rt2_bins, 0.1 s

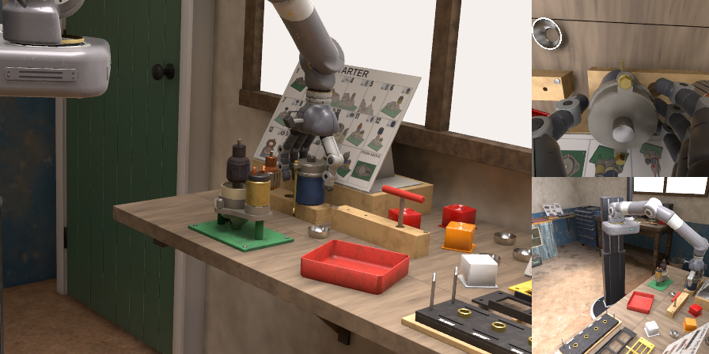R 629 390 900, -2 0 -100, -52 86 2, 88, tips 0 -57 176, 30 54 178, 0 55 178, -30 54 178. Base. Camera 200 -1597 1382, 15 96 -23, 99 -15 5

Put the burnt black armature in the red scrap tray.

0 128 129 141 127 126 128 107 128 128 128 128 128 128 128 128 128 128 128 128 128 128 128
